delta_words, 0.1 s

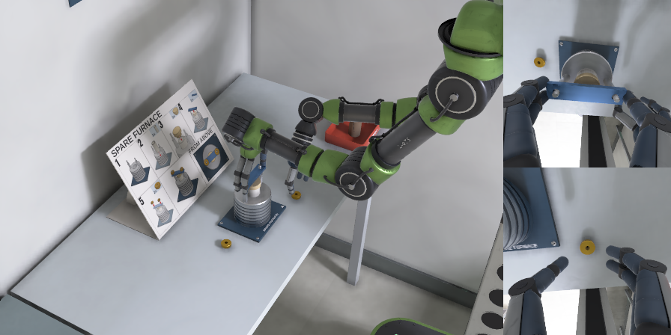R 147 1421 1600, 0 100 0, 50 -1 87, 55, tips 0 -36 145, 12 35 146, -12 35 146. L 12 1321 1518, 0 100 0, 49 0 87, 106, tips 0 60 146, 12 -62 147, -12 -63 147. Base. Camera 1484, 0 65 76, 100 -1 0

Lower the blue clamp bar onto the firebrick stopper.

R right 0 open 1t500501500i500500500m500501500 L down 8 near 1 close 15t500475501i500523502m500521502 B500500500
